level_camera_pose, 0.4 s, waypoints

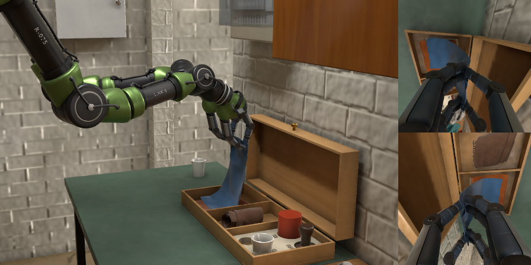R 122 366 1449, 29 94 15, -88 33 -34, 0, tips 0 -8 146, 12 6 147, -12 7 148. L 87 366 1537, 32 94 8, 88 -33 34, 0, tips 0 7 146, 12 -5 147, -12 -5 147. Base. Camera 586, 0 23 97, 100 0 0
R530592612529594515412533466000t500500500i500500500m500500500 L522591634532594508588467534000t500500500i500500500m500500500 B500500500

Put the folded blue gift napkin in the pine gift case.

R543608617530594515412534466000t500527484i500479489m500477488 L534608640533594509588466534000t500474484i500520489m500520488
